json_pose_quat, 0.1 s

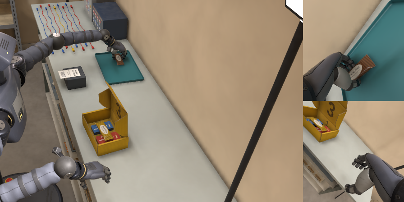R 456 -402 163, 7 5 -100, 84 54 9, 64, tips 15 7 124, 21 86 125, 4 86 125, -12 87 122, -27 85 110. L 619 692 20, -2 22 -97, -99 -12 0, 38, tips 16 -20 124, 21 -73 125, 4 -72 125, -13 -71 122, -28 -69 109. Base. Camera 460 -1221 1260, 17 75 -64, 99 -13 10
{"right": {"position": [0.456, -0.402, 0.163], "rotation": [0.019, 0.480, 0.876, 0.038], "gripper": 0.064, "thumb": [0.015, 0.007, 0.124], "index": [0.021, 0.086, 0.125], "middle": [0.004, 0.086, 0.125], "ring": [-0.012, 0.087, 0.122], "little": [-0.027, 0.085, 0.110]}, "left": {"position": [0.619, 0.692, 0.020], "rotation": [0.076, -0.744, 0.658, 0.083], "gripper": 0.038, "thumb": [0.016, -0.020, 0.124], "index": [0.021, -0.073, 0.125], "middle": [0.004, -0.072, 0.125], "ring": [-0.013, -0.071, 0.122], "little": [-0.028, -0.069, 0.109]}, "base": [0.000, 0.000, 0.000]}

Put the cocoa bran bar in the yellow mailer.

{"right": {"index": [0.021, 0.087, 0.125], "little": [-0.027, 0.086, 0.109]}, "left": {"position": [0.619, 0.692, 0.025], "rotation": [0.075, -0.744, 0.658, 0.084], "gripper": 0.023, "thumb": [0.016, -0.032, 0.122], "index": [0.021, -0.066, 0.124], "middle": [0.004, -0.069, 0.124], "ring": [-0.013, -0.068, 0.121], "little": [-0.028, -0.070, 0.109]}}
